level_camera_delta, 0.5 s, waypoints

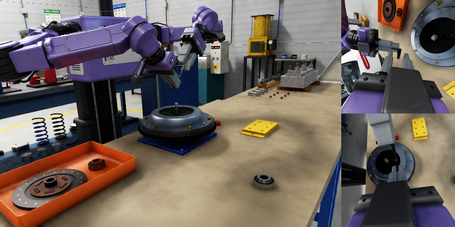R 8 127 795, 42 70 57, 80 0 -60, 5. L 40 75 851, -43 70 -57, 42 71 57, 30. Base. Camera 361, -1 28 96, 100 5 0

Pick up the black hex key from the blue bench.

R500500500500500500495 L493512491501500500500 B500500500
